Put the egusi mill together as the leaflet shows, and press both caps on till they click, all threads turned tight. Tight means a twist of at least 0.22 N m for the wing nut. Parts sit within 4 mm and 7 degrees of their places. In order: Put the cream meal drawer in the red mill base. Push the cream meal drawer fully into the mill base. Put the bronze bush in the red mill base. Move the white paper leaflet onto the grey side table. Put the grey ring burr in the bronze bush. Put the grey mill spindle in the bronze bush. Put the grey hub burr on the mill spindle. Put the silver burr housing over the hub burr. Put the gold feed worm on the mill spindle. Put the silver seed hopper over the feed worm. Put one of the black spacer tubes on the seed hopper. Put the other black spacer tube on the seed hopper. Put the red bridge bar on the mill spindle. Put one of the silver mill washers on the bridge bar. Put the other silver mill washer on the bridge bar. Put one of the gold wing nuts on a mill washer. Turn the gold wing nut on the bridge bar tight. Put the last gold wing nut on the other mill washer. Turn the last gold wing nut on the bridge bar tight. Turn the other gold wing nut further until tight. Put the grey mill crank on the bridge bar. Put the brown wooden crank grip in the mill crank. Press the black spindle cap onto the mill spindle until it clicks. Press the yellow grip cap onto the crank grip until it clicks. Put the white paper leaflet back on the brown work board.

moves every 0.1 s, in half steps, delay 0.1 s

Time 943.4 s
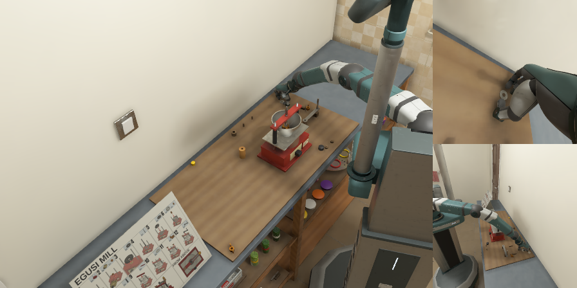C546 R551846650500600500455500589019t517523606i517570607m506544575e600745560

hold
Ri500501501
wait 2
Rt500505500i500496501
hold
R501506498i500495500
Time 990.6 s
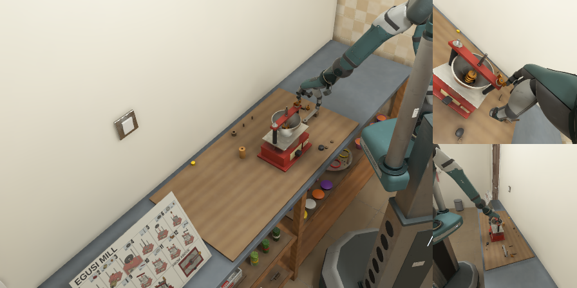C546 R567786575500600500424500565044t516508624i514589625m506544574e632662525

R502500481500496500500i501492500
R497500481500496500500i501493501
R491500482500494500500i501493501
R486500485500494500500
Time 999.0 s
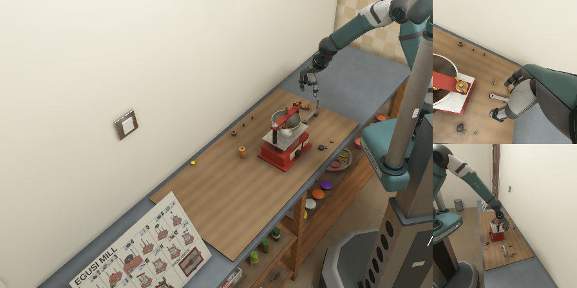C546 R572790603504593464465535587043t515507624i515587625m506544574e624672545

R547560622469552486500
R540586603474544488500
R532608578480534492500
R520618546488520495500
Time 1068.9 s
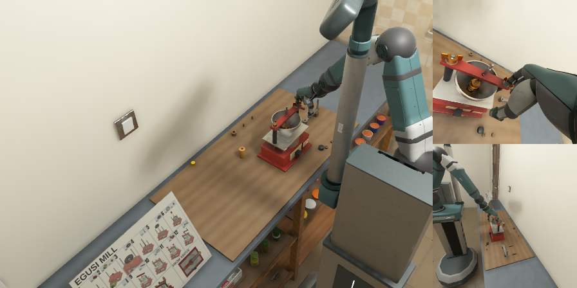C546 R560786567500600499457501590041t516508624i515585626m506543574e601668490

R491502504500498500500
R491500504500498500500
R491500504
R491500504
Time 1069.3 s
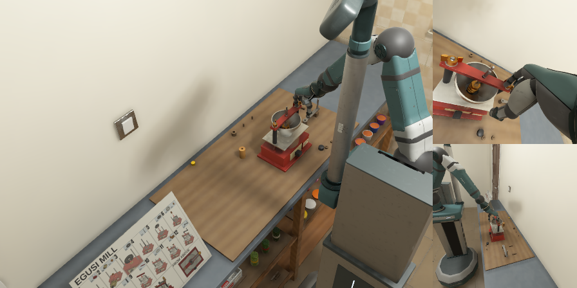C546 R558787567500600500456500590041t516508624i515585626m506543574e600668490

R490500507500498500500
R491498509
R494498511
R495500513i500504500
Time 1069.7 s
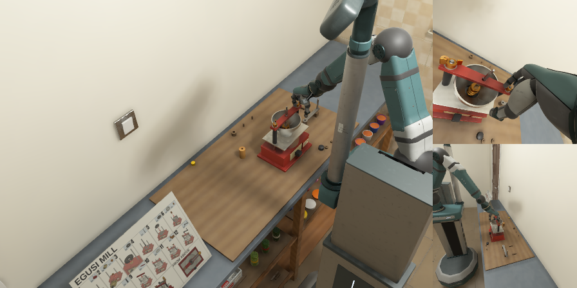C546 R557786569500600500456500590038t516508624i516580626m506543574e599669491

R495500513i499507499
R496500515i499511499
R500502500i499513499
Ri499517500
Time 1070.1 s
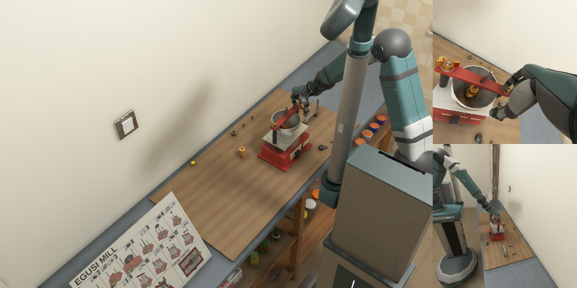C546 R556786570500600500455500590037t516508624i516577625m506543574e599669492

Ri499517500
Ri499515499
Ri499515499
hold
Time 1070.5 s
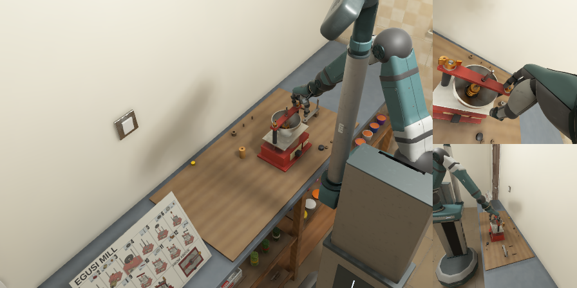C546 R557787569500600500456500590039t516508624i515582626m506543574e599669492

R497500508i499516498
R496502511
R495502513
R495502513i500516498
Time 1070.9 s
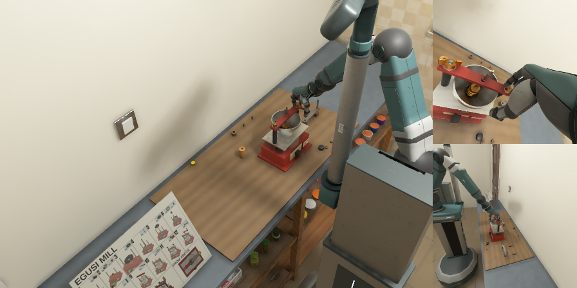C546 R557787569500600500456500590040t516508624i515582625m506543574e599669492

R495502513i500517498
R497502512i500518498
hold
Ri499519498
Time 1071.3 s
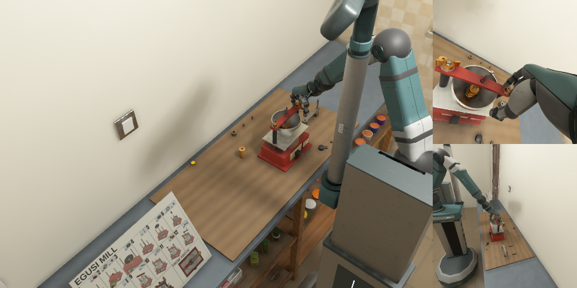C546 R556787570500600501455500590040t516508624i516582625m506543574e599670492

hold
Ri499519497
hold
Ri498518497
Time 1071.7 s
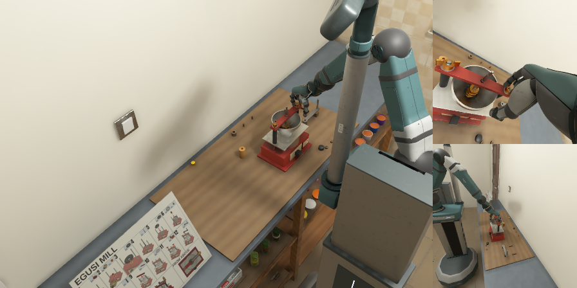C546 R556787570500600500455500589041t516508624i516585626m506543574e599670493

R501500511500502500500
R500498513
R502498514
R504498514i497510498
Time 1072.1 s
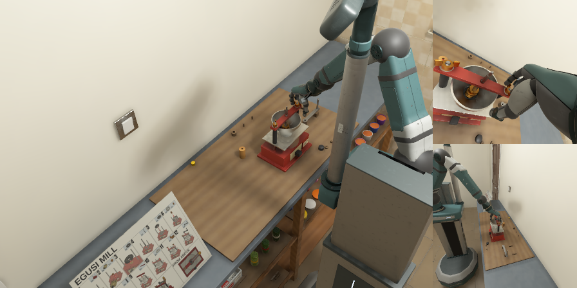C546 R556787571500600500455500590044t516508624i516591625m506543574e599670493

R505500511i497504498
Ri500489502
Ri502486502
Ri502488502
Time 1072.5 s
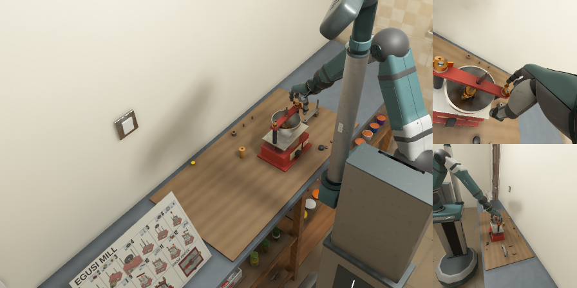C546 R556787573500600500456500590046t516508624i514595624m506543574e599670494

Ri501490501
Ri501489501
Ri501488501
R504502498i501487500
R504500505498502501500i500487500
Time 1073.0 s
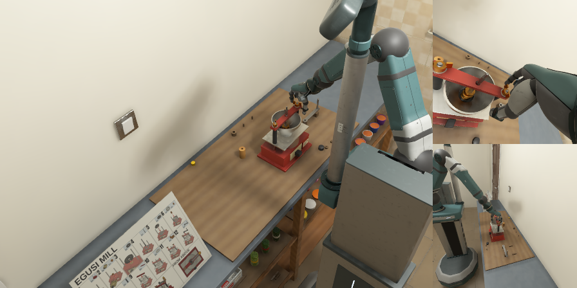C546 R556787573500600501456500590044t516508624i516591625m506543574e599670494

R505500506i500487500
R508500507498502501500i500487500
R511500506500502500500
R512500503500502500500i499489500
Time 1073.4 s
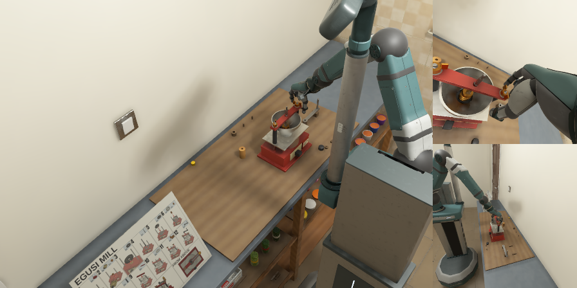C546 R556787575500600500458500591041t516508624i516585625m506543574e599671495

R512500501500502500500
R511500499500502500500i500497500
R513500499500502500500i500498500
R514500496i500499500
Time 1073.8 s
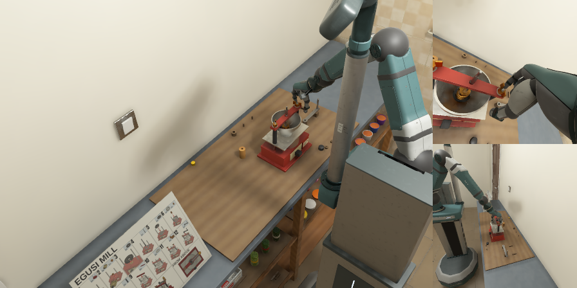C546 R558787576500600500459500591038t516508624i515580625m506543574e599671495

R513500494500502500500i501500500
R510500493i500501500
R510500493
R510500493i499500500
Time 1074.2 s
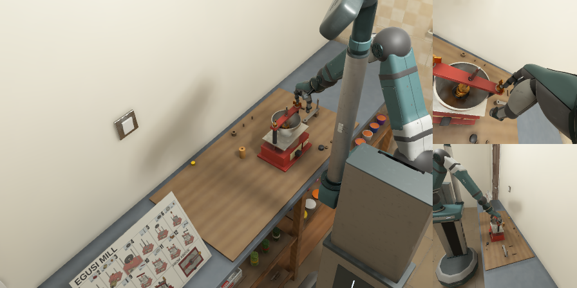C546 R561787575500600500460500592040t516508624i515583625m506543574e600670494

R508500494498502501500i501500500
R506500495i501501500
R506500495
R506498495500500500500i500501500
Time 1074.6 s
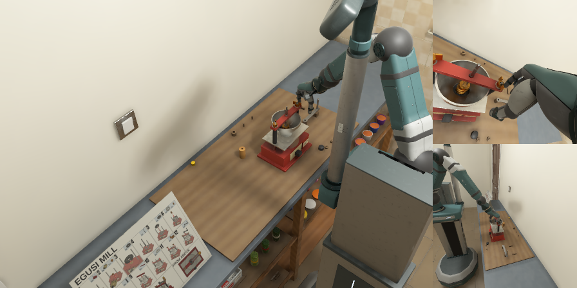C546 R562787573500600500461500592040t516508624i515584625m506543574e601670493

R506498495i500501500
R506500493
R504500494
R504500494
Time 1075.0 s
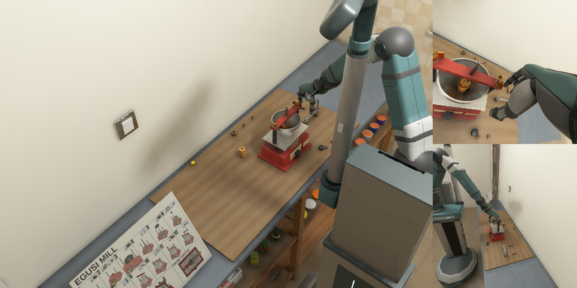C546 R564787572500600500461500592041t516508624i515585625m506543574e602669492

R503500492
R503500492
R501500493
R501500493
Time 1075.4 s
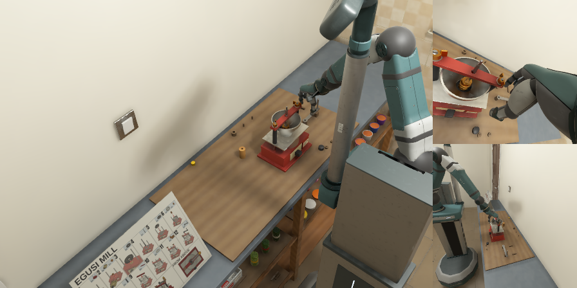C546 R564787571500600500461500592041t516508624i515585625m506543574e602668492

R500500491
R499500489i500499500
R498500490500498500500
R498500490
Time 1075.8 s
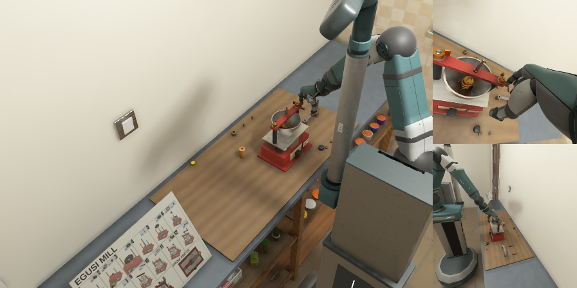C546 R564787569500600500461500592043t516508624i514589625m506543574e602668491

R496500491i501495500
R499500498500500500500i502493500
Ri502492501
Ri502492501
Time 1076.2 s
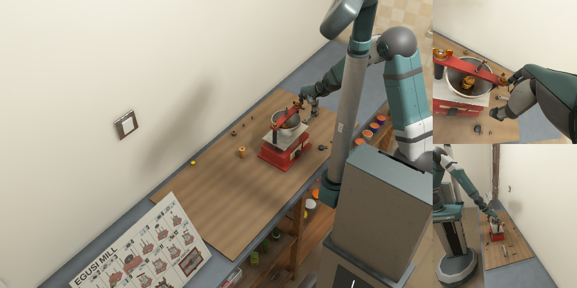C546 R564787569500600500461500592043t516508624i514589625m506543574e602668491

R500498496i502492501
Ri502491500
hold
R497500495499498498500i502490500
R496502491
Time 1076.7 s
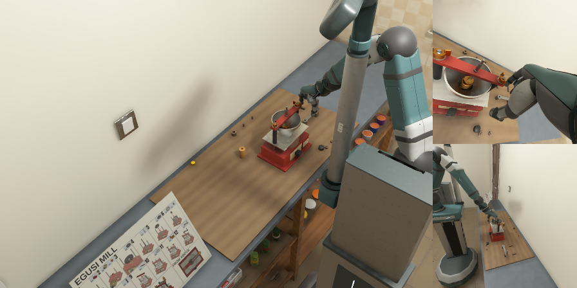C546 R564787569500600500461500592042t516508624i515587625m506543574e602668491

R494502487500496500500i502490500
R493502486
R491502486i502489500
Ri503488500
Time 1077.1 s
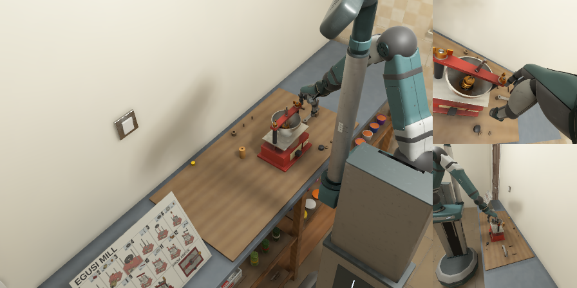C546 R564787569500600500460500592042t516508624i514588625m506543574e602668490

hold
hold
R491500486499496498500i504487500
R489500485
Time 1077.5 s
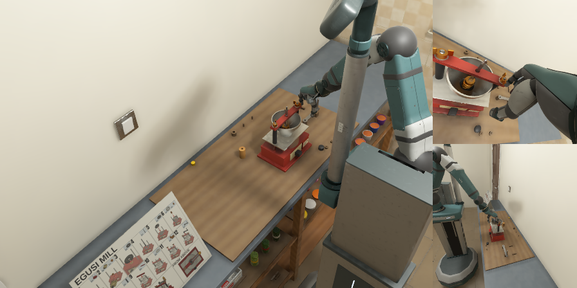C546 R564787569500600500460500592042t516508624i514587625m506543574e602668490

R489502485
R489502485500496500500i504487501
Ri504487501
hold
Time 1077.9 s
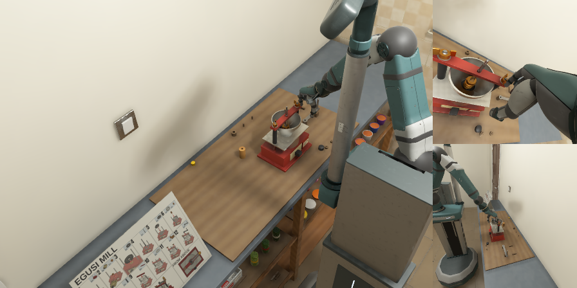C546 R563787568500600500459500591042t516508624i514586625m506543574e602668490

Ri505486500
hold
hold
R489502485499496498500
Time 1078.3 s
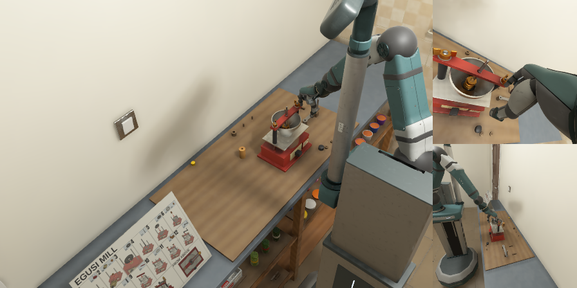C546 R563787568500600500459499591041t516508624i514585626m506543574e602668490

R486502484
R485502483499494498500
R486502484i505487500
R485500487
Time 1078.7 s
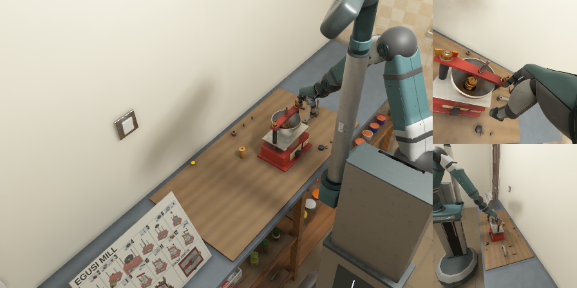C546 R562787566500600500458500591037t516508624i517577626m506543574e601667489

R492500497i499506500
Ri496511500
Ri496511500
hold
